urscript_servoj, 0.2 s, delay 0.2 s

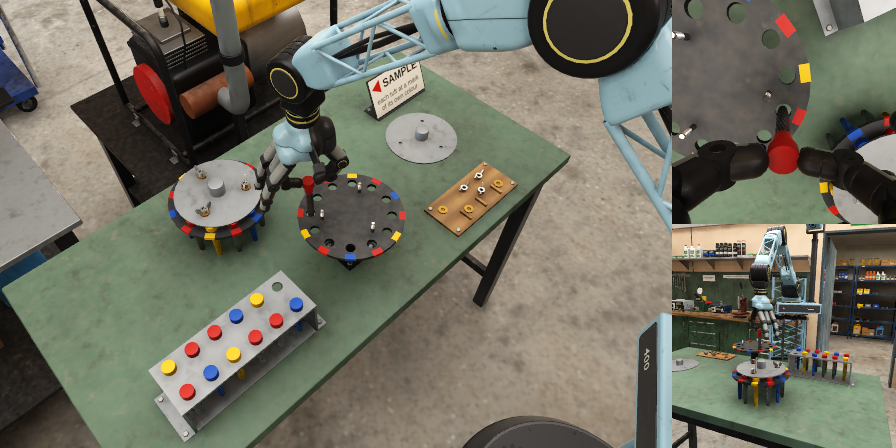R joints 24 46 8 82 -7 52 -50, 796 -253 228, 0 0 -100, 81 59 0, 20, tips 0 -24 157, 30 95 176, 0 20 159, -30 94 177. Torso joints 649. Base. Camera 499 382 1036, 21 -56 -80, -94 -35 0
servoj([0.4158, 0.8060, 0.1355, 1.4335, -0.1278, 0.9107, -0.8702])
rq_move(221)
set_thumb([0.000, -0.024, 0.157])
set_index([0.030, 0.095, 0.176])
set_middle([0.000, 0.020, 0.159])
set_ring([-0.030, 0.094, 0.177])
set_torso([0.649])
set_base([0.000, 0.000, 0.0000])

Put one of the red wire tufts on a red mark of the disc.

servoj([0.4094, 0.8947, 0.1244, 1.4511, -0.1393, 0.7998, -0.8622])
rq_move(246)
set_thumb([0.000, -0.016, 0.154])
set_middle([0.000, 0.008, 0.153])
set_base([0.000, 0.000, -0.0004])
